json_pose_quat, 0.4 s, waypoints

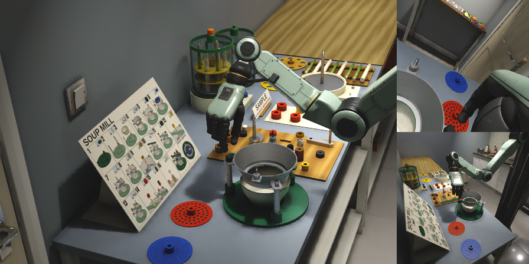R 648 148 179, 0 3 -100, 14 99 3, 12, tips 19 34 148, 21 79 151, 8 52 88, -13 48 78. Base. Camera -67 1457 1059, 46 -74 -49, -87 -50 -6
{"arm": {"position": [0.648, 0.148, 0.179], "rotation": [0.002, -0.072, -0.997, -0.014], "gripper": 0.012, "thumb": [0.019, 0.034, 0.148], "index": [0.021, 0.079, 0.151], "middle": [0.008, 0.052, 0.088], "ring": [-0.013, 0.048, 0.078]}, "base": [0.000, 0.000, 0.000]}

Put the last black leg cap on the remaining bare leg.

{"arm": {"position": [0.637, 0.100, 0.190], "rotation": [-0.002, -0.289, -0.957, -0.016], "gripper": 0.021, "thumb": [0.019, 0.028, 0.148], "index": [0.019, 0.084, 0.150], "middle": [0.008, 0.053, 0.090], "ring": [-0.013, 0.049, 0.080]}}
